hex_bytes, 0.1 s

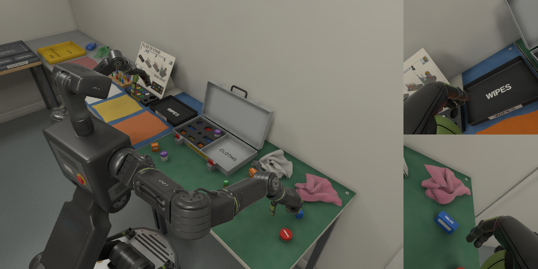R 274 812 587, 0 100 0, 96 0 26, 66, tips 15 6 125, 24 87 126, 6 88 125, -10 40 66, -21 39 60. L -343 690 1296, 0 100 0, -61 0 -79, 96, tips 15 12 123, 21 -106 124, 4 -106 125, -13 -107 122, -28 -104 102. Base. Camera 937, -1 62 79, 100 2 0

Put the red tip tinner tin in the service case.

76880585780580982B4E08008008008008008008008008008008008008008008008028057FD800800800000800800800800800800800800800800800800800800800800800800
